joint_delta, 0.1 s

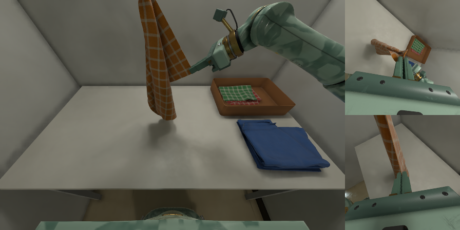R joints 95 43 -70 101 118 -70 7, 549 -77 350, 30 69 -66, 93 -37 4, 2. L joints 136 21 -89 65 144 -102 101, 567 69 555, 41 -36 -84, 22 -86 47, 3. Torso joints 320. Base. Head 0 49. Camera 152 0 553, 66 0 -75, 0 -100 0

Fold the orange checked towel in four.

R535511483531495471564499 L486507523507492482418503 B500500500
